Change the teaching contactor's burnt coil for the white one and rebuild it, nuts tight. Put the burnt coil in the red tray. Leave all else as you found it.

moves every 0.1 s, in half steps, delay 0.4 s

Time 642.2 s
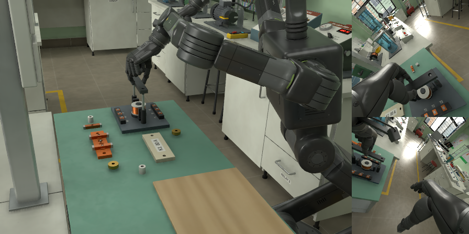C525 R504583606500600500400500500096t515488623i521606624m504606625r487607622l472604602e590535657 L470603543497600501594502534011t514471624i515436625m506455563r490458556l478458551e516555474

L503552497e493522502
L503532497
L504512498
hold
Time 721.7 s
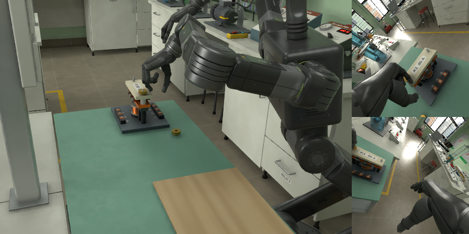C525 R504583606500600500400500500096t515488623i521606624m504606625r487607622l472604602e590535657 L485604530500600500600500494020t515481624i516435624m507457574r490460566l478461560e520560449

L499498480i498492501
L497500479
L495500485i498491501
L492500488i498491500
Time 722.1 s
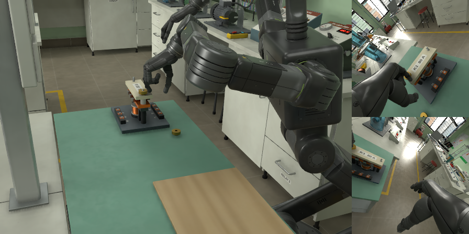C525 R504583607500600500400500500096t515488623i521606624m504606625r487607622l472604602e590535657 L486604529500600500600500493023t515481624i516430625m507457574r490460566l478461560e520560447

L489500488i498490500
L488502487i498489500
L486502485i498487501
L484502488i497485501
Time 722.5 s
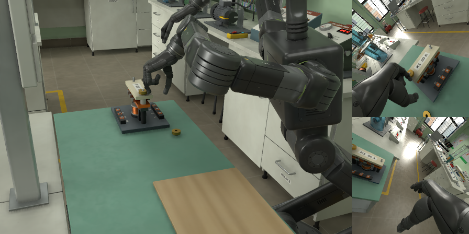C525 R504583606500600500400500500096t515488623i521606624m504606625r487607622l472604602e589535657 L486604526500600500600500493023t515481624i516429625m507457574r490460566l478461560e521560445

L485500495
L486500501i499490500
L490498502i501502500
L493498502i502508500
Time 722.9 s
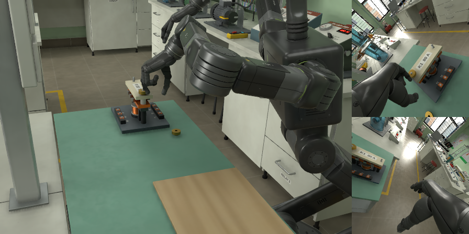C525 R504583606500600500400500500096t515488623i521606624m504606625r487607622l472604602e589535657 L484604523500600500600500494025t515481624i514426625m507457574r490460566l478461560e522561443

L495498503i502508500
L493498505i502507500
L493498508
L495498512i502505500
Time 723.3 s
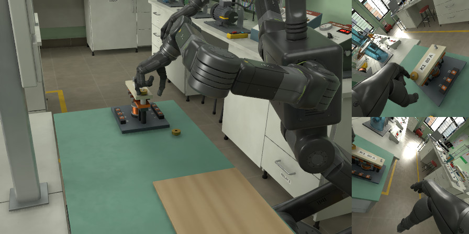C525 R504583606500600500400500500096t515488623i521606624m504606625r487607622l472604602e590535657 L481605524500600500600500494029t515481624i513417625m507457574r490460566l478461560e522561444

L499498513
L502498513
L502498513i501505499
L504498511i501506499
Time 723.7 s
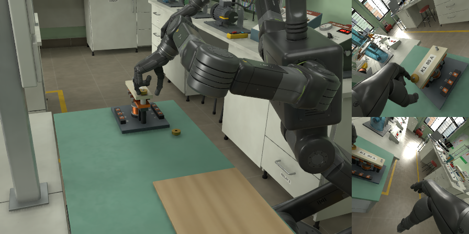C525 R504583606500600500400500500096t515488623i521606624m504606625r487607622l472604602e590535657 L479605524500600500600500494026t515481624i514424625m507457574r490460566l478461560e521561445

Li502507499
L505496507
Li503508499
L506496505
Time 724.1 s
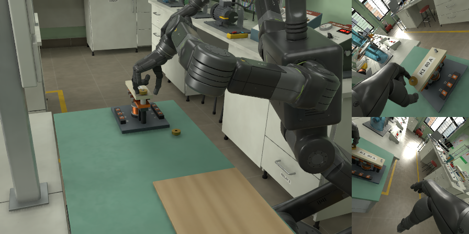C525 R504583606500600500400500500096t515488623i521606624m504606625r487607622l472604602e590535657 L478605526500600500600500495026t515481624i514423626m507457574r490460566l478461560e520561447

Li502509499
L506496505500498500500
L503496505500490500500
L503498505500482500500i502509499e496488520
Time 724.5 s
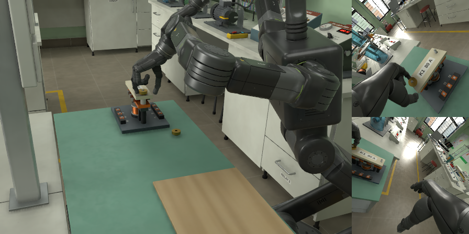C525 R504583606500600500400500500096t515488623i521606624m504606625r487607622l472604602e590535657 L478605527500600500600500495026t515481624i514424625m507457574r490460566l478461560e520561448

L502498504502474501500i502509499
L499498504502470501500
L497498503500468500500
L497498500500466500500
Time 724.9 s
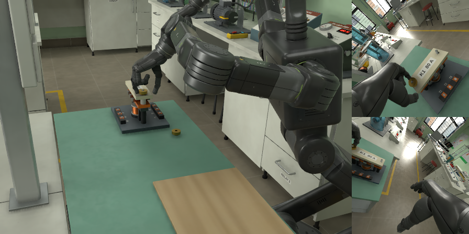C525 R504583606500600500400500500096t515488623i521606624m504606625r487607622l472604602e590535657 L477605527500600500600500500025t515481624i515425625m507457574r490460566l478461560e519561449

L497498500500466500500i501505500
L497498500500468500500
L496498499500470500500t500496500i499500500
L497498497500478500500t500491500i499497500e497492521
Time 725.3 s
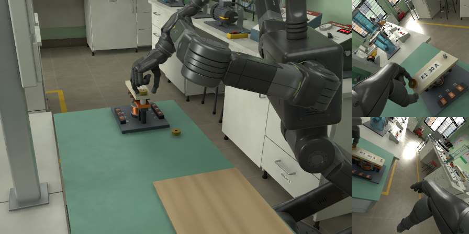C525 R504583606500600500400500500096t515488623i521606624m504606625r487607622l472604602e590535657 L476605528500600500597500525023t515481624i516429625m507457574r490460566l478461560e517559456

L500498497500486500500t500488500
Lt500499500i500501500
Lt500496498i500510498m500500499r500500499l500500499
L500498497t501488496i502518496m500500497r500500497l501500497
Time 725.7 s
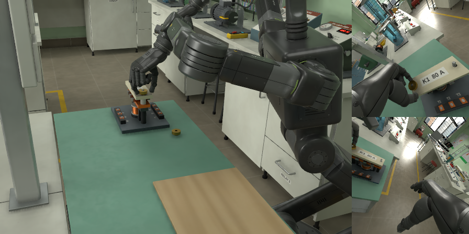C525 R504583606500600500400500500096t515488623i521606624m504606625r487607622l472604602e590535657 L475605528500600500590500543020t515479624i516431625m507457574r490460566l478461560e516559461

Lt502479493i503523493
Li503519494m500500497r500500497
Lt502479494i503519494m500500497r500500497l501500498
Lm500500497l501500498
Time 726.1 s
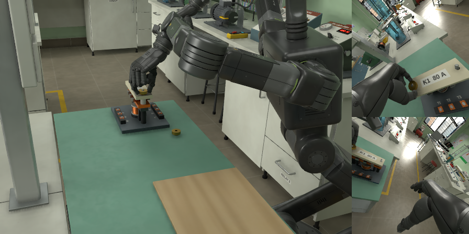C525 R504583606500600500400500500096t515488623i521606624m504606625r487607622l472604602e590535657 L475605528500600500588500547013t515473624i515434624m507457573r490460566l478461559e516558462

Lm500500497r500500497l500500498
Lm500500497l500500498
L501498498500518500500m500500497r500499497l500500498
L501498498500540500500
L501498498500554500500m500500497r500499498l500499498
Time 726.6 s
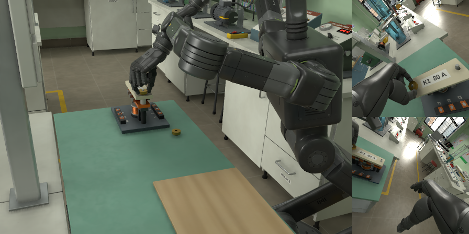C525 R504583606500600500400500500096t515488623i521606624m504606625r487607622l472604602e590535657 L475605528500600500588500547011t516472624i517436625m507456569r490460561l479461555e516558462

L501498498502558501500
L503498500502548501500
L503498500500534500500t498480493m500498499r500499499l500499499e508506473
L502498501500522500500
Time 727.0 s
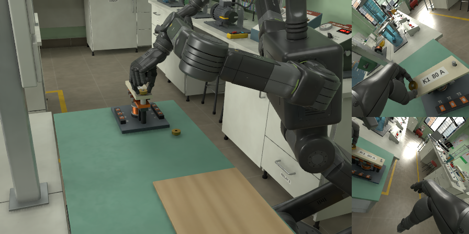C525 R504583606500600500400500500096t515488623i521606624m504606625r487607622l472604602e590535657 L475605528500600500594500535011t517472624i516435625m507456565r490459558l479461553e517558459

L502498501501520498500
L503498500503520500500t497481494i503520493r499499499l500499500
L503498500502520501500
L503498500500532500500
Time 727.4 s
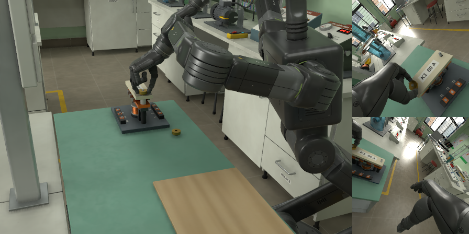C525 R504583606500600500400500500096t515488623i521606624m504606625r487607622l472604602e590535657 L475605527500600499600500500011t519471624i516435625m507455563r490458557l478459551e519561450

L501498498500496500500t496481494
hold
L503498500
hold
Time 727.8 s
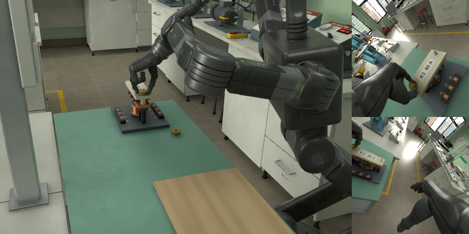C525 R504583606500600500400500500096t515488623i521606624m504606625r487607622l472604602e590535657 L475605527500600500599500488012t519471624i516435625m507454563r490458556l478458551e520562447

hold
L501498498500520500500
L501498498500538500500
L503498497500548500500
